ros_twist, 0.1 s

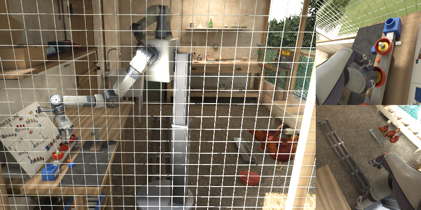R 301 -252 1349, 38 -8 -92, -61 -77 -18, 96, tips 15 -12 123, 21 106 124, 4 106 125, -13 107 122, -28 104 102. L 433 571 951, 0 -1 -100, 86 -51 1, 20, tips 16 -29 124, 24 -63 125, 6 -64 125, -10 -40 59, -21 -39 54. Base. Camera -456 1618 1571, 29 -91 -31, -95 -31 1

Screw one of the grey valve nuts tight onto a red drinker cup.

right_twist: {linear: {x: 0.000, y: 0.000, z: 0.000}, angular: {x: 0.00, y: 0.00, z: 0.00}}
right_gripper: {position: 0.096}
right_thumb: {thumb_x: 0.000, thumb_y: 0.000, thumb_z: 0.000}
right_index: {index_x: 0.000, index_y: 0.000, index_z: 0.000}
right_middle: {middle_x: 0.000, middle_y: 0.000, middle_z: 0.000}
right_ring: {ring_x: 0.000, ring_y: 0.000, ring_z: 0.000}
right_little: {little_x: 0.000, little_y: 0.000, little_z: 0.000}
left_twist: {linear: {x: 0.001, y: 0.000, z: 0.004}, angular: {x: -0.01, y: -0.01, z: -1.98}}
left_gripper: {position: 0.005}
left_thumb: {thumb_x: 0.001, thumb_y: -0.013, thumb_z: -0.005}
left_index: {index_x: 0.000, index_y: 0.000, index_z: 0.000}
left_middle: {middle_x: 0.000, middle_y: 0.000, middle_z: 0.000}
left_ring: {ring_x: 0.000, ring_y: 0.000, ring_z: 0.000}
left_little: {little_x: 0.000, little_y: 0.000, little_z: 0.000}
cmd_vel: {linear: {x: 0.000, y: 0.000}, angular: {z: 0.00}}
